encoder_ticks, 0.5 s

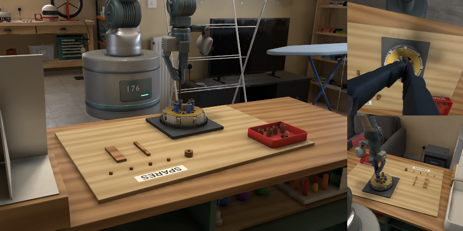R joints -5 25 126 0 29 16, 452 36 169, -1 0 -100, 18 98 0, 4. Torso joints 249. Base. Camera 1462 -563 431, -82 47 -32, 49 87 1
1992,2329,3484,2044,2381,2224,4,249,0,0,2048

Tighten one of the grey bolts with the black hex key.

2002,2331,3481,2032,2382,1495,0,249,0,0,2048
